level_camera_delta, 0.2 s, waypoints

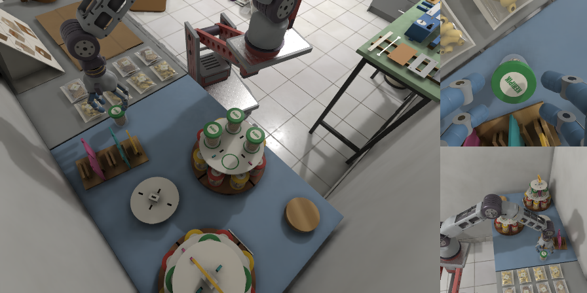R -332 655 526, -1 100 -1, 99 1 16, 54, tips 18 -35 146, 18 35 146, -18 34 146, -18 -35 146. Base. Camera 1543, 6 87 49, 100 -7 0

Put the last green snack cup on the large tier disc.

R500518500500500500501t500500500i500501500m500500500 B500500500
